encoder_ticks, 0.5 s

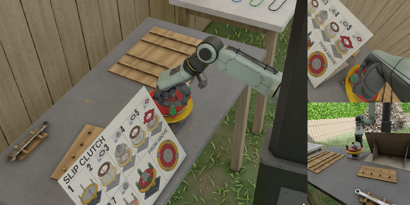R joints -80 -3 109 13 -71 -21, 99 467 143, 0 0 -100, -19 98 0, 6, tips 22 36 128, 24 71 131, 8 53 89, -13 48 79. Torso joints 833. Base. Camera -866 82 1149, 66 31 -69, 37 -93 -6
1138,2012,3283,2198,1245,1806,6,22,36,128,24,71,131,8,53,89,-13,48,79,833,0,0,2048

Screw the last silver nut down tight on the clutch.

1025,1989,3304,1919,1255,2261,0,24,51,123,27,56,123,8,53,82,-13,48,73,833,0,0,2048
